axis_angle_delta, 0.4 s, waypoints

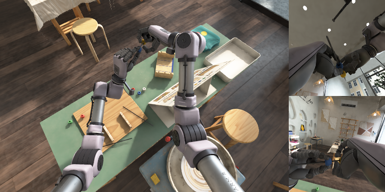R 680 13 355, 8 67 -74, 76 44 47, 5, tips 15 32 108, 22 60 109, 5 44 74, -11 40 66, -27 38 60. L 650 30 357, 72 -65 23, 11 -23 -97, 9, tips 15 -28 124, 21 -58 126, 5 -45 62, -12 -43 56, -28 -40 51. Base. Head 0 65. Camera 221 0 806, 43 0 -90, 0 -100 0

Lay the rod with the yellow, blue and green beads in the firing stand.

right position: 0.1 0.2 -0.3; rotation: -0.59 0.12 0.80 0.1; gripper: 0.4; thumb: 0.0 0.0 0.0; index: 0.0 -0.1 0.0; middle: 0.0 0.0 0.0; ring: 0.0 0.0 -0.1; little: 0.0 0.0 0.0
left position: 0.0 0.0 0.0; gripper: 0.0; thumb: 0.2 -1.2 -0.3; index: -0.1 1.2 -0.5; middle: 0.0 0.0 0.0; ring: 0.0 0.1 0.0; little: 0.0 0.0 0.0
base: 0.0 -0.1 0.0
